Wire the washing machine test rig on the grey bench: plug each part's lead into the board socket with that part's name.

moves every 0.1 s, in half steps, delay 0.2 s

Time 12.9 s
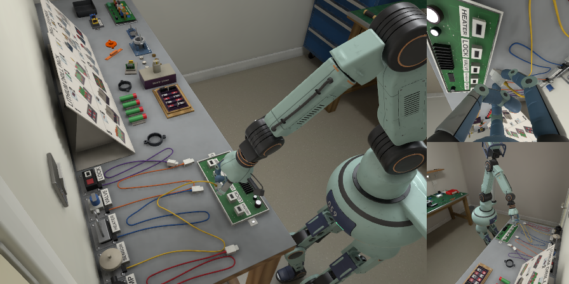C547 R514702400459591508410461481026t500529603i516506649m484506649e596578398

R505500563485486529500
R506504564483484526500
R505510560481480524500
R504518553480478520500
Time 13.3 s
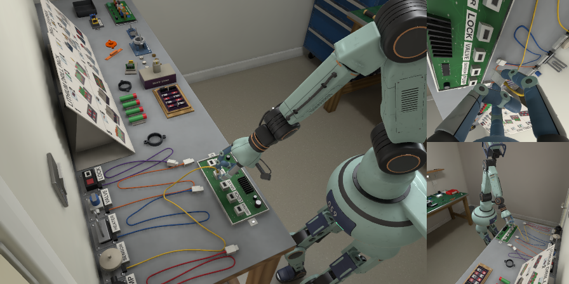C547 R515703413439579493424440478026t500529603i516506649m484506649e595578405

R503524543481478514500
R501524526482482510500
R499522511487488506500
R500512503494494502500
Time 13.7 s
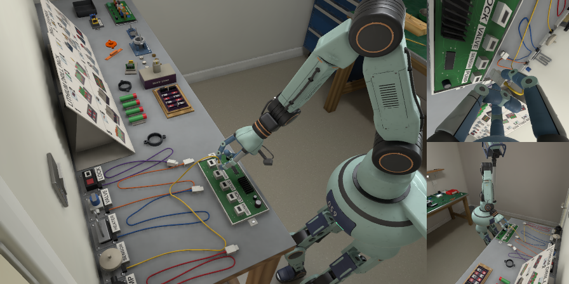C547 R516707422432568472436427477026t500529603i516506649m484506649e585585418

R500504500499498501500
hold
hold
R499504499
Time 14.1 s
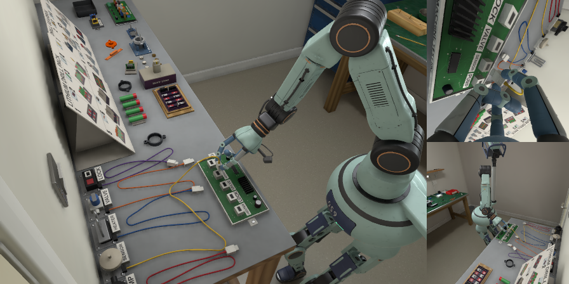C547 R516709423432565466438424478026t500529603i516506649m484506649e582587421

R497510500
R497512500
R497510500497500500500
R497510500
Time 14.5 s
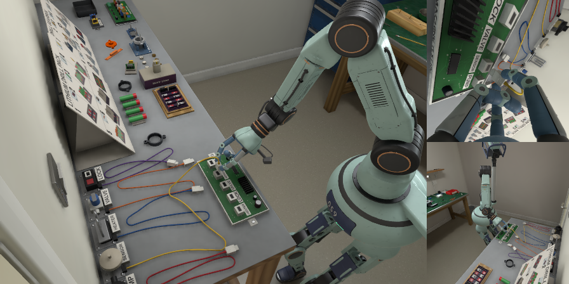C547 R515710423432565466438424478026t500529603i516506649m484506649e581588422

R499510501500500500500
R500510500
R500510500
R500508500
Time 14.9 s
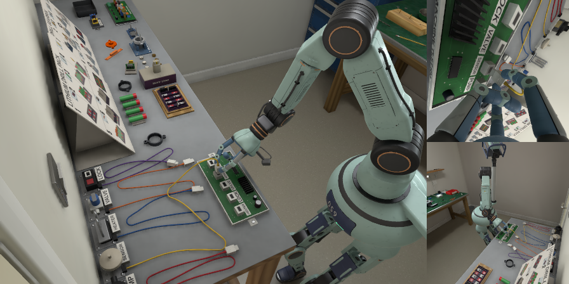C547 R515712423432565466438424478026t500529603i516506649m484506649e579589423

R500506500
R500506500
hold
hold
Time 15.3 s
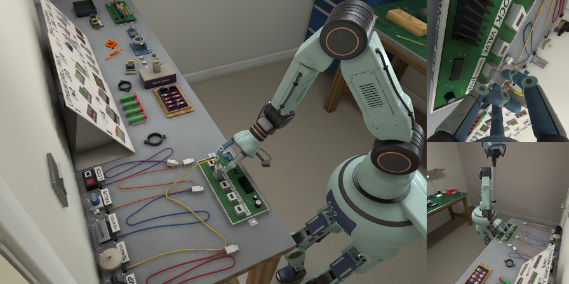C547 R515713423432565466439424478027t500529603i516507649m484507649e578590423

R500508500
R500510500
R500512500
R500512500
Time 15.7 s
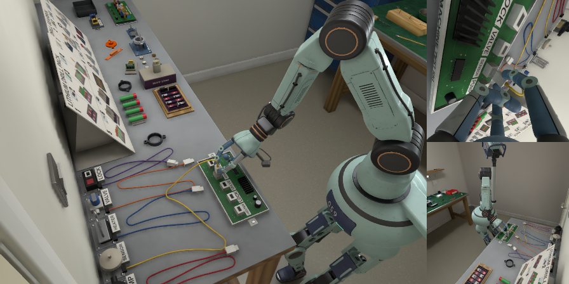C547 R515714423432565466439424478027t500529603i516508649m484508649e578591424

R500512500
R501512499
hold
hold
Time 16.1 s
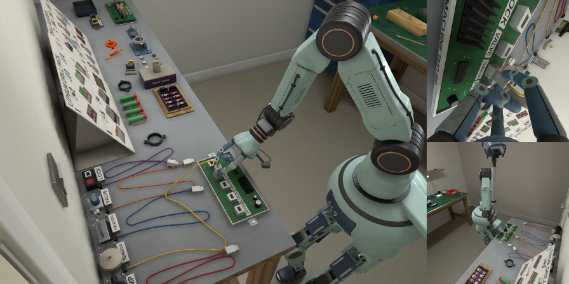C547 R515716423432565466439424478028t500529603i516509649m484509649e576592425

R499506499
hold
Ri506504500m494504500
Ri511506500m489506500
Ri511506500
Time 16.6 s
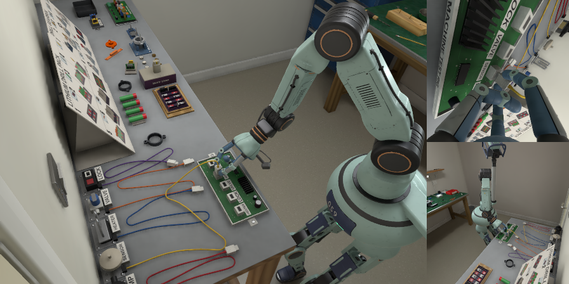C547 R515716423432565466439424478029t500529603i517509649m483510649e576592425

Ri507504500m492504500
Ri500501499m500500499
Ri497499498m503499498
hold
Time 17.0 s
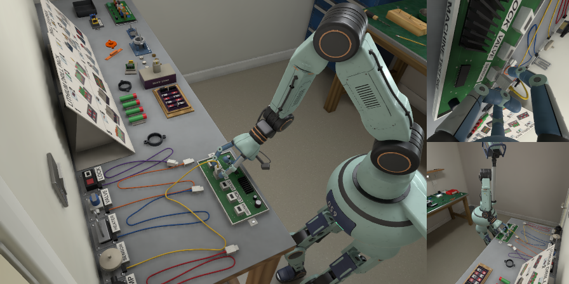C547 R515717423432565466438424478041t500529603i525514648m475514648e576592425

Rm502499498
Ri499500499
hold
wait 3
R497494500505500493500
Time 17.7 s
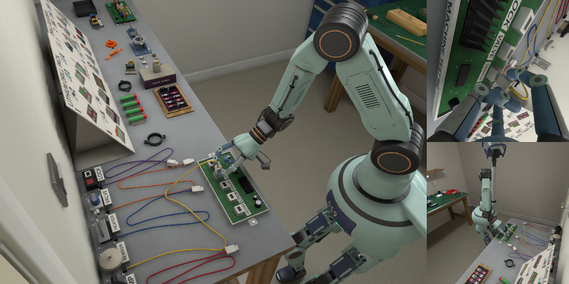C547 R515717423432565466438424478038t500529603i523513647m477513647e576592425

R496488498508498485500
R496482496511498477500
R496480496515498471500
R493476498518498469500
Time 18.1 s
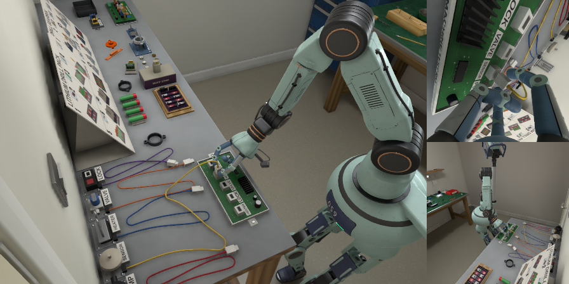C547 R515715423440573468431432474038t500529603i523513647m477513647e580588420

R493476498519498467500
R492476497519498467500
R492478497519498470500
R494484500514498477500
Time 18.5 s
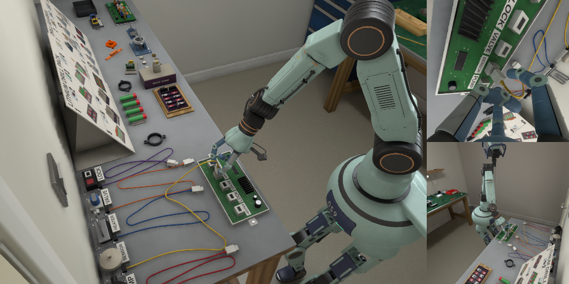C547 R514710422459589479418454464038t500529603i523513647m477513647e585583412

R497488503511500482500
hold
hold
hold
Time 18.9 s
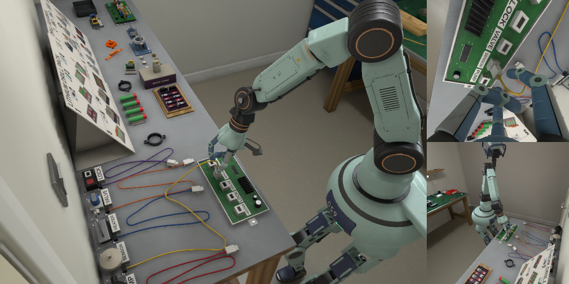C547 R513707423471595486414468461038t500529603i523513647m477513647e586583410

hold
Ri491495500m509495500
Ri491495502m509495502
Ri491494501m509495501
Ri488493498m511493498
